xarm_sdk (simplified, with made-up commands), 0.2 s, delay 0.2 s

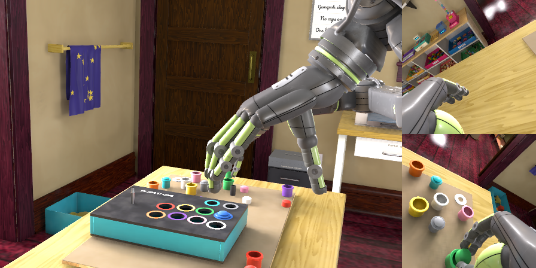R 466 -493 63, 0 1 -100, 82 -58 0, 16, tips 16 31 125, 24 62 125, 6 61 125, -10 41 57, -22 41 52. L 423 266 293, 0 0 -100, -100 0 0, 96, tips 15 12 123, 21 -106 124, 4 -106 125, -13 -107 122, -28 -104 102. Base. Camera 469 773 461, 6 -97 -23, -100 -8 5
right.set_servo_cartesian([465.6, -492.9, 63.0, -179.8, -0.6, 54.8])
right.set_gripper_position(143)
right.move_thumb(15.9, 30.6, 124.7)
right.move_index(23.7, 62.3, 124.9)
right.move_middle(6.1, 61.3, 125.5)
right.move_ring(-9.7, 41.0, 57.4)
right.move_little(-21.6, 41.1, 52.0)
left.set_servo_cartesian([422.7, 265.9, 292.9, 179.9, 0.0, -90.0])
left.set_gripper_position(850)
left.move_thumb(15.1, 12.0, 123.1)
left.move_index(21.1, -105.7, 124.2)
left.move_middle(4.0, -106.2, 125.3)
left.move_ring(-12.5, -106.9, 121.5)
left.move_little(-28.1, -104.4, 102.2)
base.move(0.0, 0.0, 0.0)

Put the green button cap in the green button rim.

right.set_servo_cartesian([464.6, -494.5, 54.2, -179.7, -0.6, 54.7])
right.set_gripper_position(11)
right.move_thumb(15.9, 42.6, 121.6)
right.move_index(22.9, 58.2, 123.6)
right.move_middle(6.1, 53.3, 122.5)
right.move_ring(-10.4, 41.7, 56.8)
right.move_little(-21.6, 42.1, 51.0)
left.set_servo_cartesian([422.8, 266.0, 292.8, 179.9, -0.1, -90.0])
